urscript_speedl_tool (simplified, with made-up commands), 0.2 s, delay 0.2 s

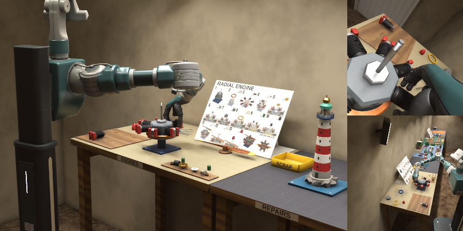R 3 530 2198, -1 100 0, -71 -1 70, 46, tips 15 16 125, 24 77 125, 6 77 125, -10 41 64, -22 39 58. Base. Camera 1433, 0 22 98, 100 0 0

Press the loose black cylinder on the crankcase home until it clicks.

speedl(in_tool([-0.136, -0.015, -0.005, 0.02, 0.23, 0.04]), a=5)
rq_move(134)
set_thumb([0.000, 0.000, 0.000])
set_index([0.000, 0.000, 0.000])
set_middle([0.000, 0.000, 0.000])
set_ring([0.000, 0.000, 0.000])
set_little([0.000, 0.000, 0.000])
set_base([0.000, 0.000, 0.00])
